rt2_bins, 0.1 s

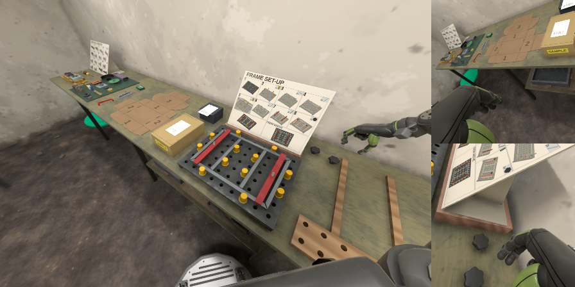R 415 -667 950, 0 0 -100, 97 23 0, 50, tips 15 15 124, 23 79 125, 6 79 125, -10 40 66, -21 39 60. L 301 428 1180, 0 0 -100, -100 0 0, 96, tips 15 12 123, 21 -106 124, 4 -106 125, -13 -107 122, -28 -104 102. Base. Head -10 45. Camera 99 -16 1392, 70 -12 -71, -18 -98 0

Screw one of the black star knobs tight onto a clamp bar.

0 128 128 128 128 128 128 122 128 128 128 128 128 128 128 128 128 128 128 128 128 128 128 129 128 128 128 128 128 0 128 128 128 128 128 128 128 128 128 128 128 128 128 128 128 127 127 129 128 128
